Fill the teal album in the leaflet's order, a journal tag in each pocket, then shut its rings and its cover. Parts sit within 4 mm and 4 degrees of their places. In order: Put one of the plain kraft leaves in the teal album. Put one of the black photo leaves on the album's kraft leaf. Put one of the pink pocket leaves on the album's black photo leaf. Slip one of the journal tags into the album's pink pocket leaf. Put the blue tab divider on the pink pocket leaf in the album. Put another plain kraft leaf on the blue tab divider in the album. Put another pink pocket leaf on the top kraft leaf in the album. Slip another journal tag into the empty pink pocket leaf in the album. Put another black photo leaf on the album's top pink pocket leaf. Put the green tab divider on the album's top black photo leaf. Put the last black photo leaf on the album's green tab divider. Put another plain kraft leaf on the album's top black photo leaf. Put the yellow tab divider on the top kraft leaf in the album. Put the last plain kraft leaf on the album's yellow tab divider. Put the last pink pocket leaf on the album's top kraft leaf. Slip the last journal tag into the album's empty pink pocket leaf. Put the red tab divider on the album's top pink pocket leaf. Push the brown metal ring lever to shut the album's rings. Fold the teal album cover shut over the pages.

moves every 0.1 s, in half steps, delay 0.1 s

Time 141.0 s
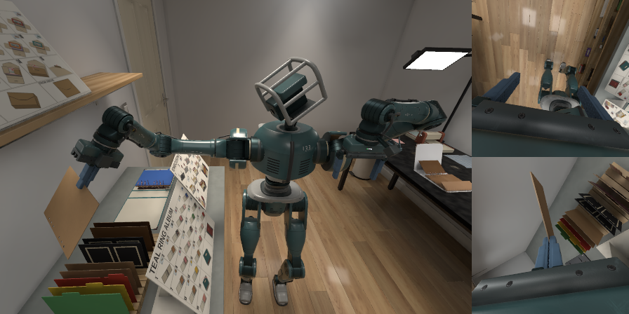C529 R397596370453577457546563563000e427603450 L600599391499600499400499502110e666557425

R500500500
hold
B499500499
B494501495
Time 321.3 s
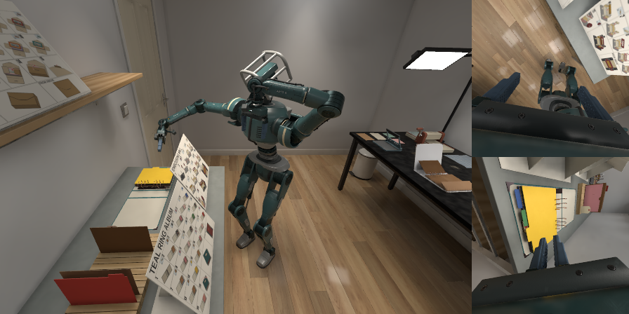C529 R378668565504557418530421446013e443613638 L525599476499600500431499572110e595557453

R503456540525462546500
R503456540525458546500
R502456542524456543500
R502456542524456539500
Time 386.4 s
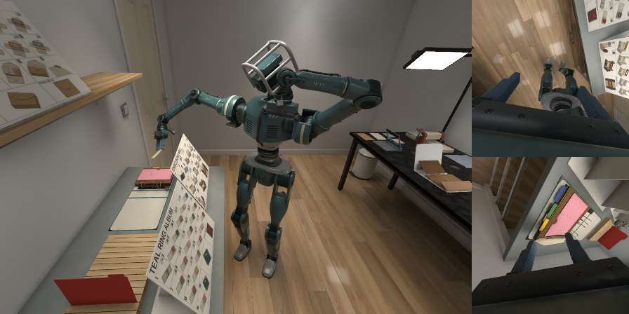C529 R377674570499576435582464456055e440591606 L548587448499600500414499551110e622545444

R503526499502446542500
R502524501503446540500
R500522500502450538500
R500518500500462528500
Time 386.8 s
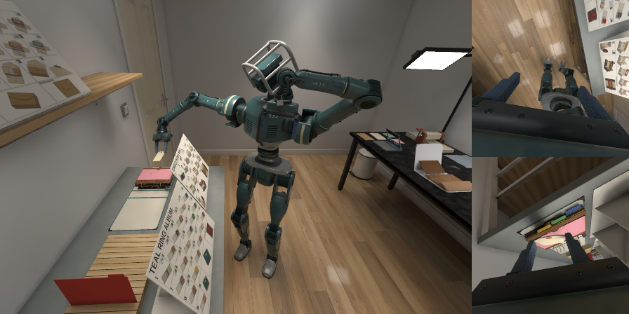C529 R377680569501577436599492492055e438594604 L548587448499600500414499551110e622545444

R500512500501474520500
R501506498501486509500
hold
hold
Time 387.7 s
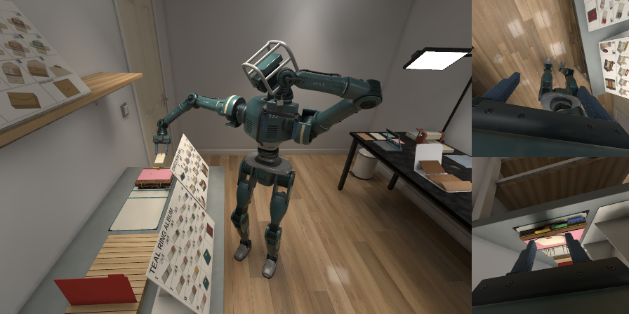C529 R377683569503576435600501505055e436597601 L548587448499600500414499551110e622545444

R499528497490498503500
R499528497490500503500
R499526497490500503500
R499526497491500501500
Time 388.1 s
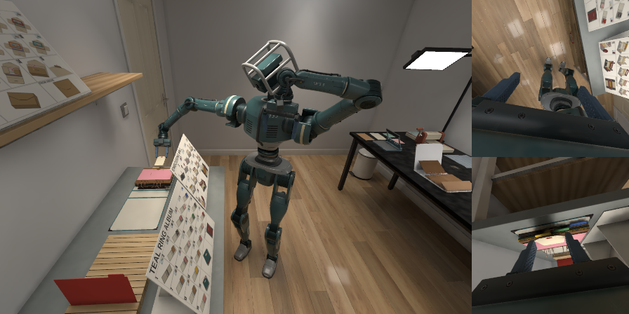C529 R377689568502570429600503505055e432602594 L548587448499600500414499551110e622545444

R499522497493498501500
R501518498
R501514498
R500510496
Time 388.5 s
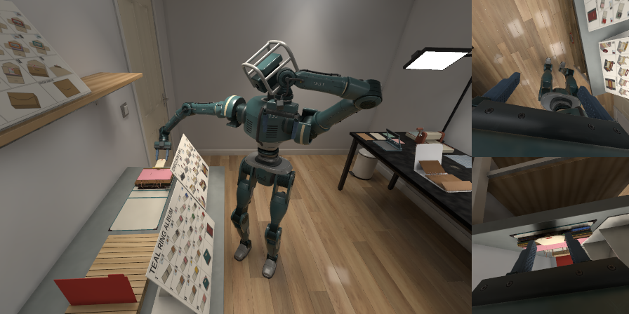C529 R377693568502568426600504506055e430607589 L548587448499600500414499551110e622545444

R501506492e501504503
R501502487e503496508
R501500487e501496507
R500500483
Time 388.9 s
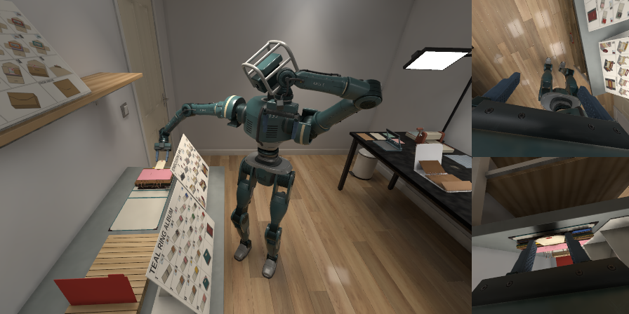C529 R377694566502567426600504506055e430607590 L548587448499600500414499551110e622545444

R500502485498500499500
R500502483496500499500
R501502487496500500500
R502500490
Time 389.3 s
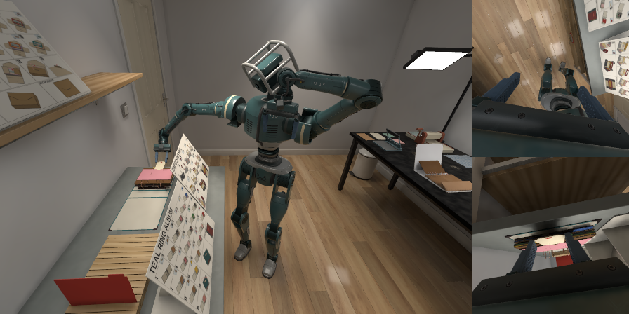C529 R377695563502566425600503506055e430608590 L548587448499600500414499551110e622545444

R500500494498500499500
hold
R500500500
hold
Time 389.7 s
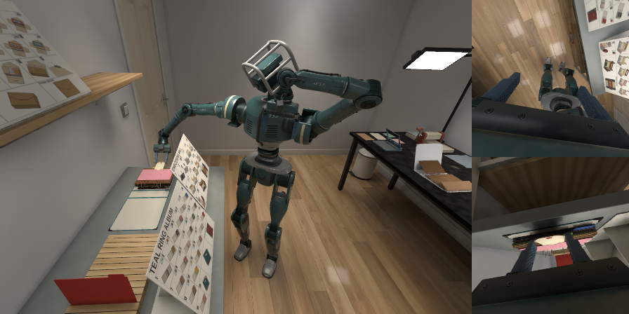C529 R377695562502566425600503506055e430608589 L548587448499600500414499551110e622545444

hold
R500498506
R499498513
R499496519
R499492523502500501500
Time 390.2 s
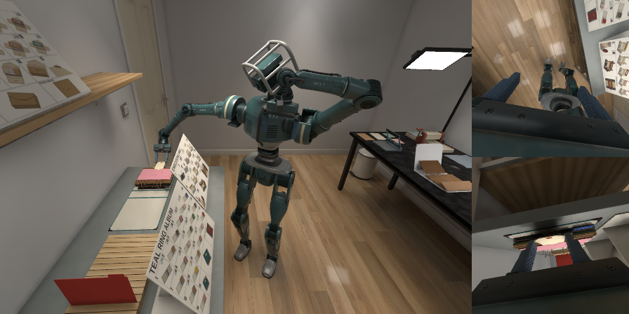C529 R377695563502565424600503506055e430608589 L548587448499600500414499551110e622545444

R499480523506500500500
R499470519509502499500
R501458513514502497500
R503452510519502497500
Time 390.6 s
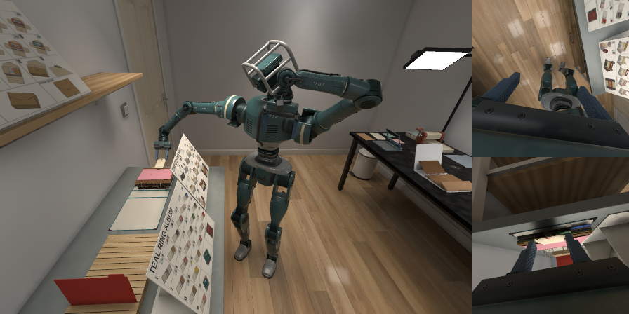C529 R377690568502569428600503505055e432601595 L548587448499600500414499551110e622545444

R501456507517500496500
R500468506512500498500
R499486504507500499500
hold
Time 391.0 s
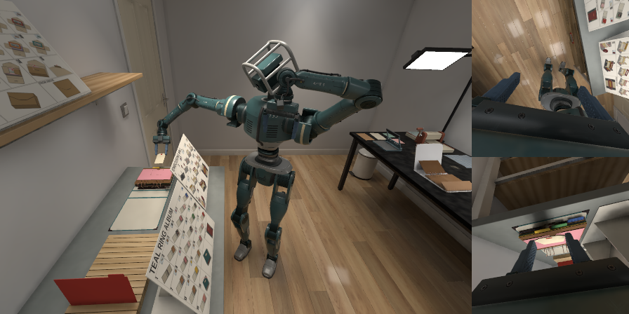C529 R377681569502577436600501505055e436594601 L548587448499600500414499551110e622545444

hold
hold
hold
R501506498497500501500
R501512498493500501500
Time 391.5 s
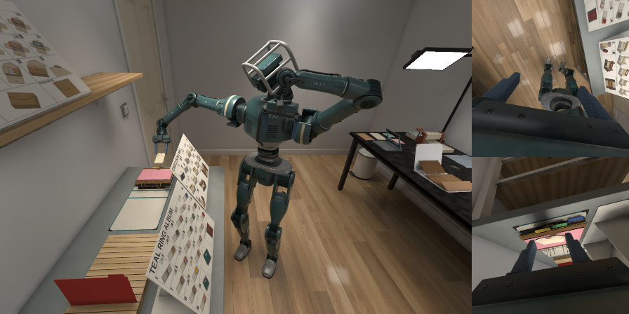C529 R377681569503577436600500505055e436595601 L548587448499600500414499551110e622545444

R501520498491500501500
R499524497488500502500
R499528497488500502500
R499528497488500502500
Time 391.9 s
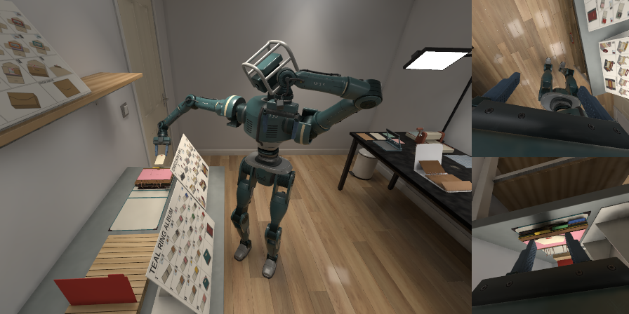C529 R377686569502572431600502505055e433599597 L548587448499600500414499551110e622545444

R499526497488498502500
R499524497488498504500
R500522496
R501518498496500500500
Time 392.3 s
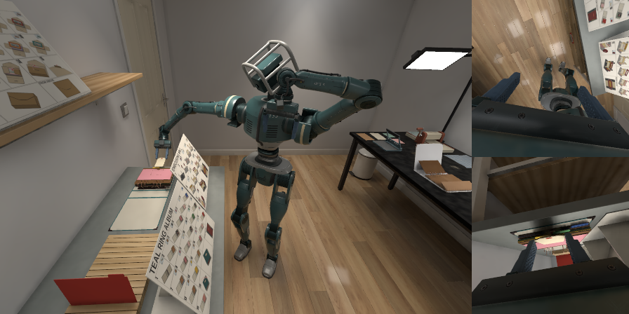C529 R377692568502566425600504506055e430607591 L548587448499600500414499551110e622545444

R501514498
R501512496
R499506491
R501502487
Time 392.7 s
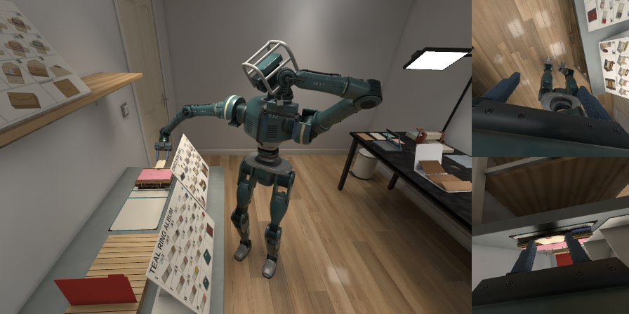C529 R377694568502565424600504506055e430610589 L548587448499600500414499551110e622545444

R501500487
R502502486
R500502483497500501500
R500502483496500500500
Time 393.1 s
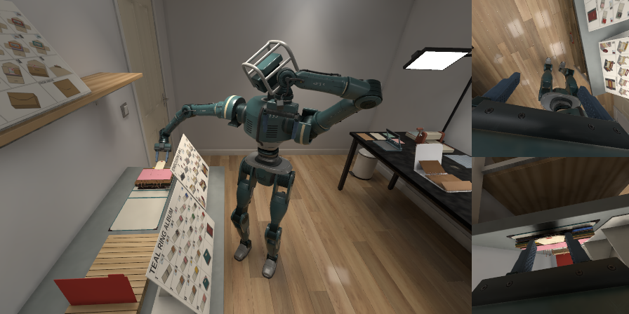C529 R377695564502565424600504506055e430609589 L548587448499600500414499551110e622545444

R501500487
R500500489498500499500
hold
hold
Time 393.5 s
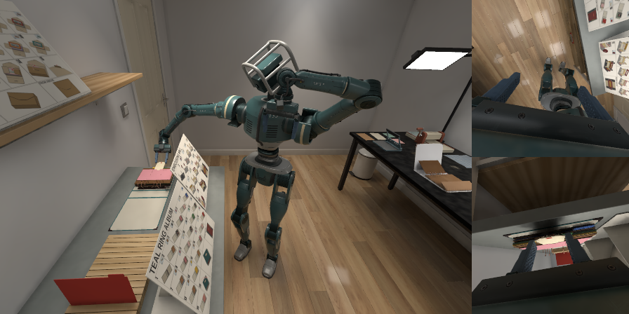C529 R377695562502563423600504506055e430609589 L548587448499600500414499551110e622545444

hold
R500500504
R500498511
R501496520
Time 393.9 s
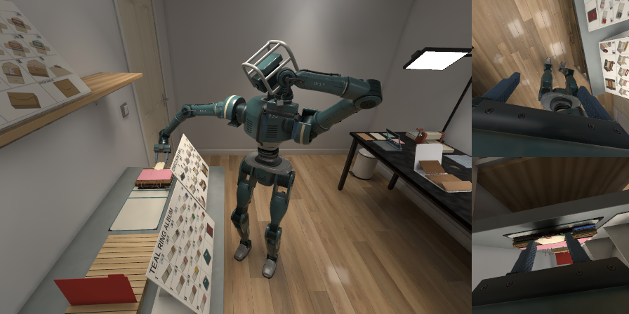C529 R377695563502563422600504506055e430609589 L548587448499600500414499551110e622545444

R499492523502500501500
R498482521504500500500
R500472517509500499500
R501462509517500496500
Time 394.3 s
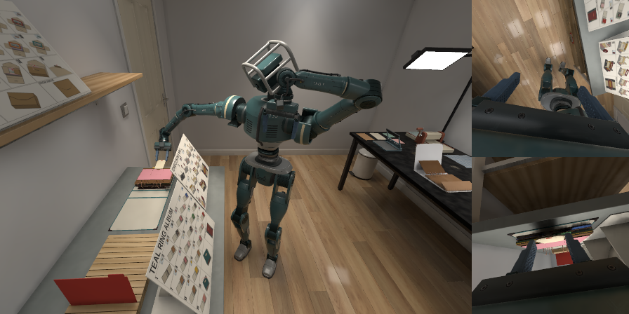C529 R377691567502566425600504506055e430606592 L548587448499600500414500551110e622545444

R502458501521500496500
R501464498519500497500
R498474499514500497500
R498488499510500497500
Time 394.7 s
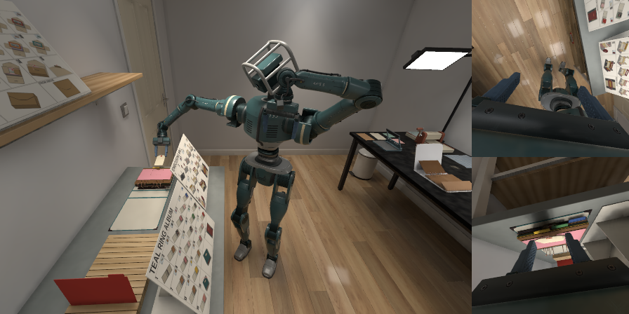C529 R377683567504575434600500506055e435596600 L548587448499600500414499551110e622545444

hold
R502500501500500500500
hold
hold
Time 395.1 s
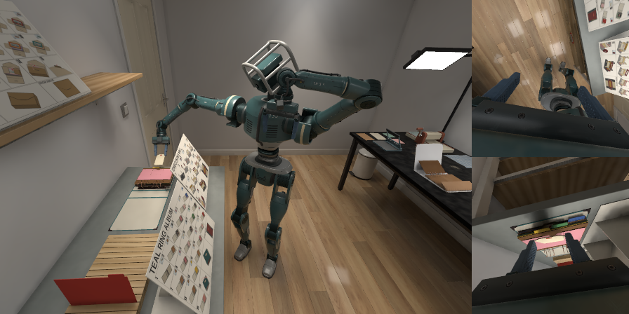C529 R377683567504576435600500505055e435596600 L548587448499600500414499551110e622545444

R500506500496500500500
R500514500491500501500
R499520502488500502500
R500526504484500502500
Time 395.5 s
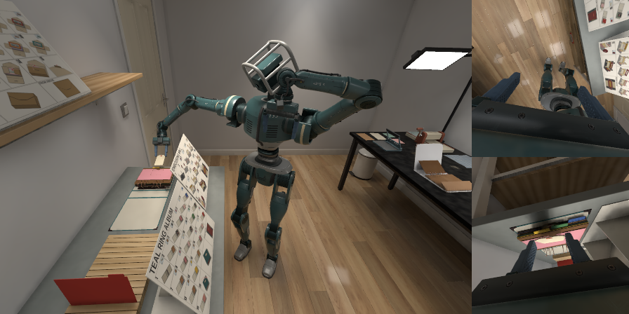C529 R377686567503573431600501505055e434598598 L548587448499600500414499551110e622545444

R500528504481498503500
R499526504483498504500
R497524503486500503500
R499520502490500503500
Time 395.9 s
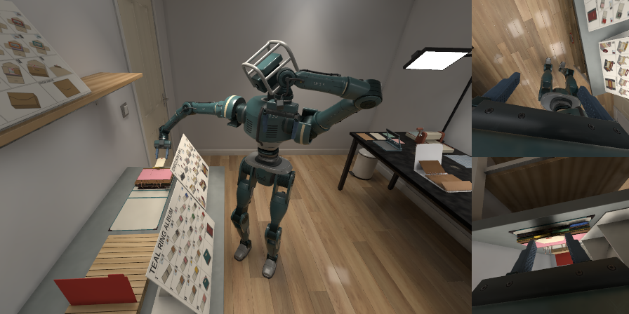C529 R377691568503564423600503506055e430608590 L548587448499600500414499551110e622545444

R501518498495500502500
R499514497
R500510494
R500504489
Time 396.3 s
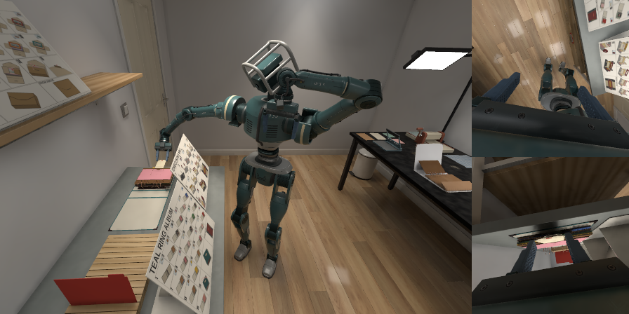C529 R377694568502562422600504506055e430613587 L548587448499600500414499551110e622545444

R502502486
R502500486
R500500483498500499500
R500500483496500500500
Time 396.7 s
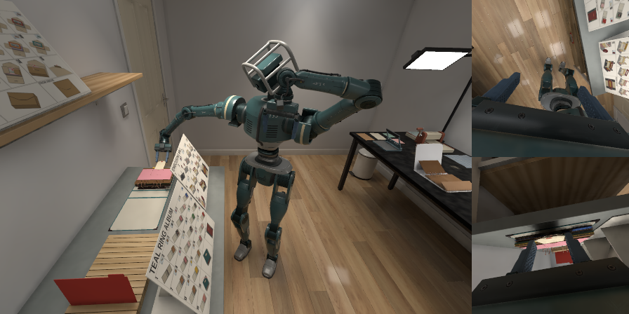C529 R377695564502562421600504506055e430611588 L548587448499600500414499551110e622545444

R502502484
R500502489498500499500
R500500496498500499500
R501500498
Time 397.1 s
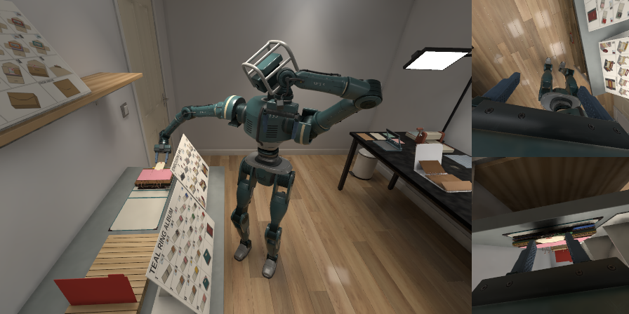C529 R377695562502560420600504506055e429612587 L548587448499600500414499551110e622545444

hold
hold
R500500496
R500500489498500499500
R501500481496500500500
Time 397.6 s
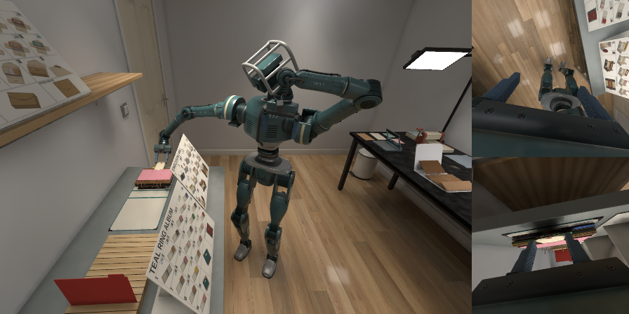C529 R378695561502560420600504506055e429612587 L548587448499600500414499551110e622545444

R502500475496500500500
R502500473
R502500473498500499500
R500500472
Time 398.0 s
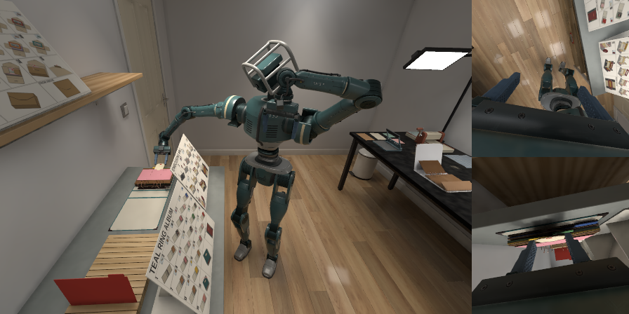C529 R378695556502558419600504506055e429611587 L548587448499600500414499551110e622545444

R501500470
R502500475
R500500483
R500500489
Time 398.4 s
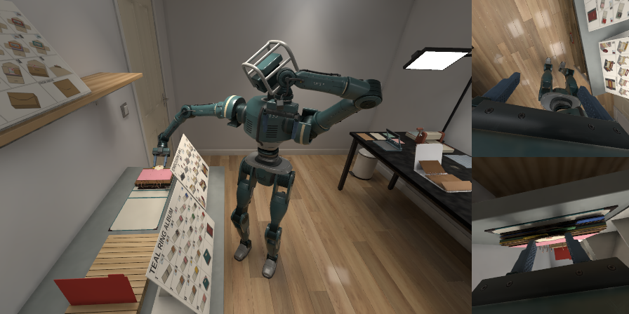C529 R378695550502558418600504506055e429609587 L548587448499600500414499551110e622545444

R501500492
hold
hold
hold
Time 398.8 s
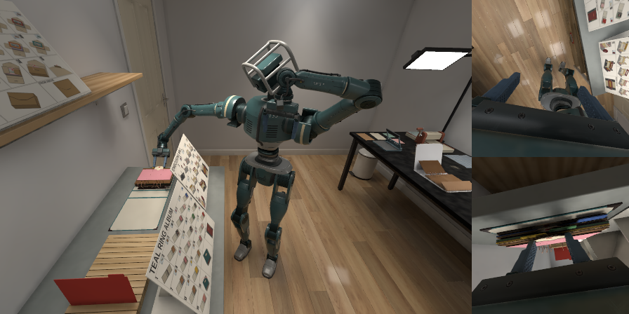C529 R378695549502557418600504506055e429609587 L548587448499600500414499551110e622545444

R500500500500500500511
hold
hold
hold
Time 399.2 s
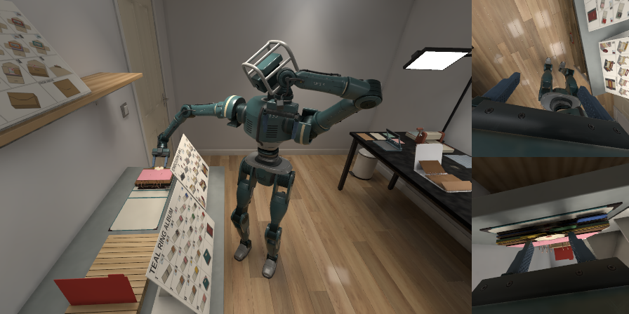C529 R378695549502558418600504506066e429609587 L548587448499600500414499551110e622545444

R500496500
R500490500
R499476502
R500460504
R501440509502498501500
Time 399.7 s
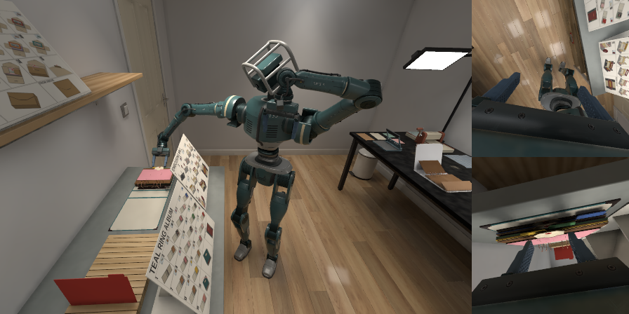C529 R378691549502557418600504506066e430605591 L548587448499600500414499551110e622545444

R501424513505496504500
R503414519512494507500
R504408523520490510500
R503404525526486515500
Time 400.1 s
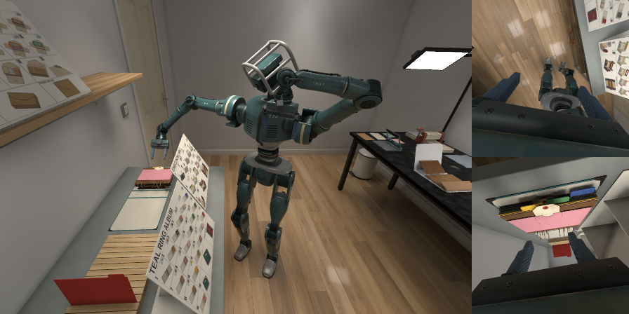C529 R379675552502563422599508509066e438593604 L548587448499600500414500551110e622545444

R504404527527482518500
R505408530532480517500e534438522
R506416533536478517500e526440510
R505426535540474518500e523442503
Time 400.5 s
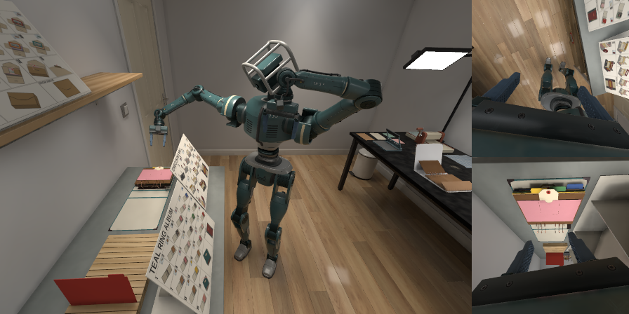C529 R379654559502579438595517525066e446580610 L548587448499600500414500551110e622545444

R505438536540470518500
R504454534537472515500
R503470525526480510500
R501484513515490506500
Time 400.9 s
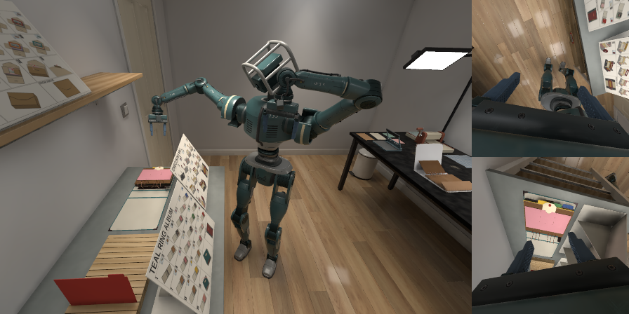C529 R380642566501593463586518548066e449571609 L548587448499600500414500551110e622545444

R500494506506496502500
hold
hold
hold
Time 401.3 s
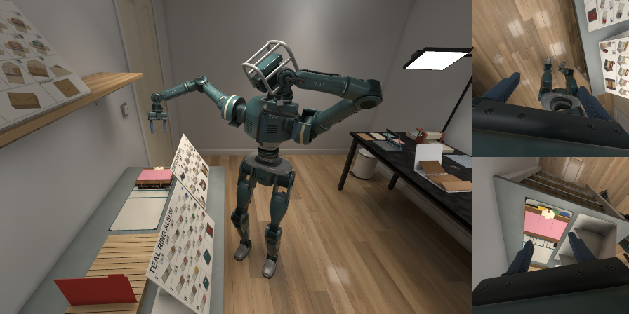C529 R380641567500594467584517551066e449570609 L548587448499600500414499551110e622545444

hold
hold
R501500498
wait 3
B503502504
B510506516
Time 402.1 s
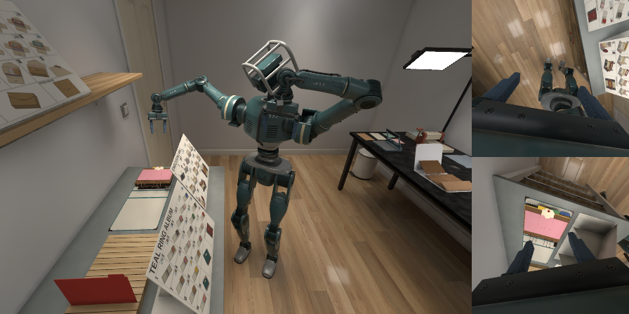C529 R381641567500594467584517551066e449570608 L548587448499600500414499551110e623545444

B519513532
B528520547
B535525559
B539528566
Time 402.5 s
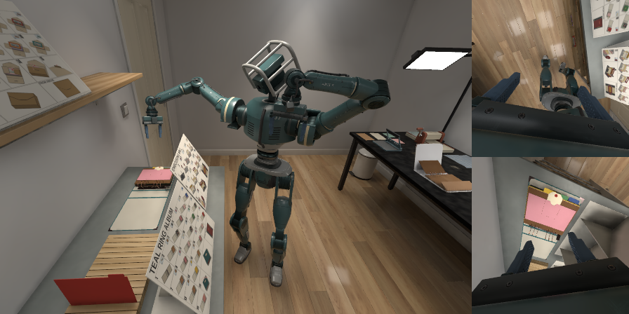C529 R379641537504594467578518560066e442570580 L558587437499600499409500542110e635545441

B541529568
B539529566
B535525559
B528520548
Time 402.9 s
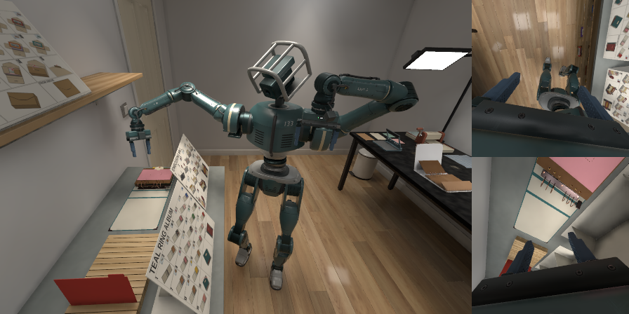C529 R385641481511594469565517574066e438570537 L580587418499600500403499523110e654545438

B519513533
B509507517
B506501510
B512498518
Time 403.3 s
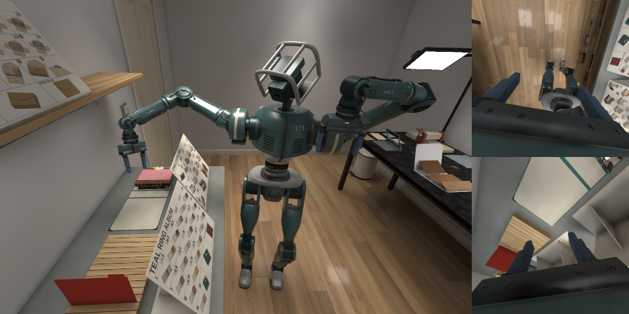C529 R391641457513595470558517580066e438570522 L591587412499600500401499514110e661545438

B525496534
B537496550
B545497561
B550497568
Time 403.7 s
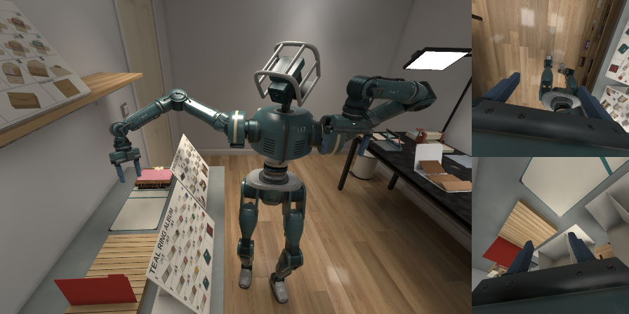C529 R393641427517594471548518586066e432570491 L597587405500600499400500503110e665545438

B550497569
B548497566
B541497557
B533497546
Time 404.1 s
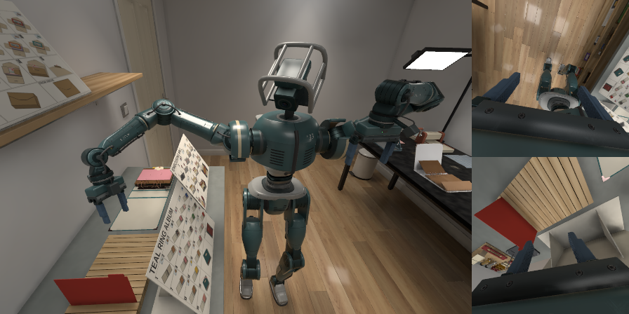C529 R407641373522594476530517594066e432570445 L611587392500600499401499483110e671545439

B521498530
B509499513
hold
hold
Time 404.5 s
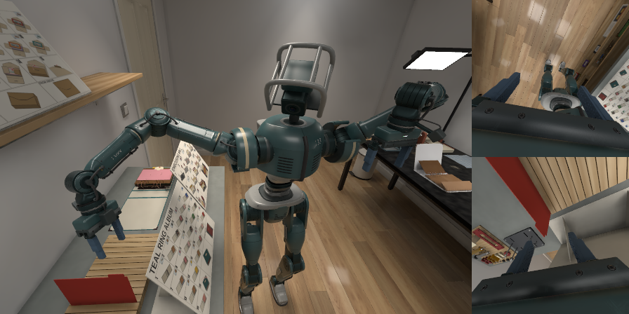C529 R415641354524595478523517596066e434570433 L617587389499600500403499475110e672545439

B501500501 E493500
E471500
E439500
E409500
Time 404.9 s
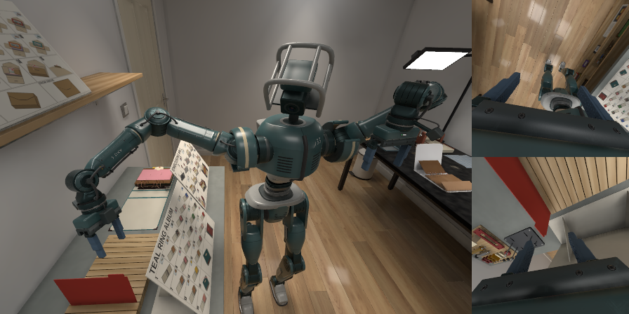C529 R415641354524594477523517596066e434570433 L617587389500600499403499475110e672545439

E394499
E400499
E426499
hold
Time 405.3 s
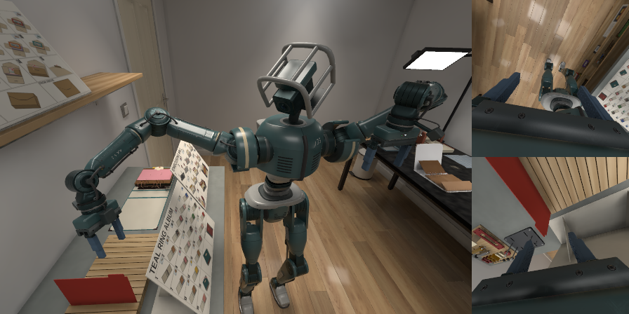C529 R415641354524594477523517596066e434570433 L617587389500600499403499475110e672545439

hold
hold
hold
hold
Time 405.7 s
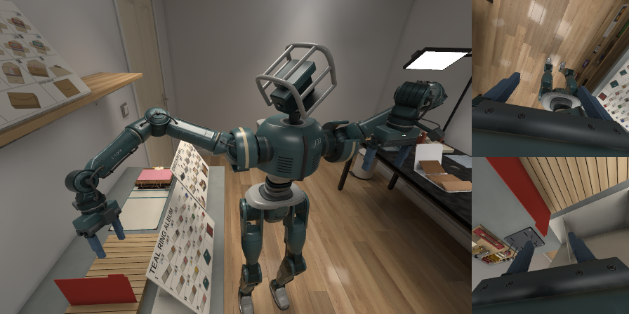C529 R415641354524594477523517596066e434570432 L617587389500600499403499475110e672545439

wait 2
R498502503507494507460
R496502507513486516460
R494502508518474527460
R491502511524468533460
